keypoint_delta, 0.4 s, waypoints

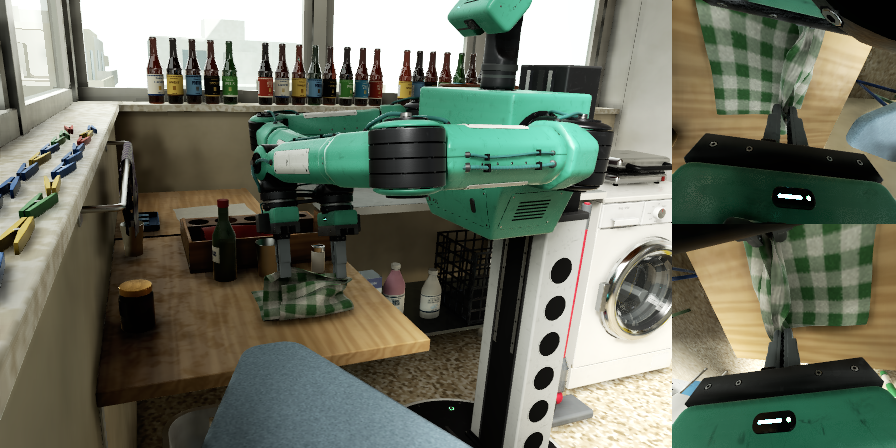R 20 382 963, 9 95 -29, -33 30 90, 2. L -88 371 932, 11 96 -27, 33 -29 -90, 10. Camera 450, 1 28 96, 100 -3 0

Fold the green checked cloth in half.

R486519537509488476506496482 L487522538503493486507494477
